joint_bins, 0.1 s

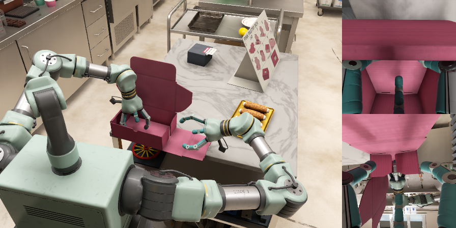R joints 51 66 -50 104 -70 68 44, 472 -215 79, 15 88 -45, -76 39 51, 93, tips 0 -57 147, 47 27 147, -46 26 146. L joints 108 12 -121 83 -81 71 60, 534 16 21, -3 -15 -99, 93 36 -8, 65, tips 0 40 147, 35 -20 146, -35 -20 146. Torso joints 246. Base. Camera -391 -350 867, 76 18 -62, 23 -97 0

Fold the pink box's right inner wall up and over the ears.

128 128 128 129 128 128 128 108 128 136 127 119 122 126 137 123 126 128 128 128 129 128 128 129 124 128 128 128 128 128 128 128 128 128 128 128 128 128
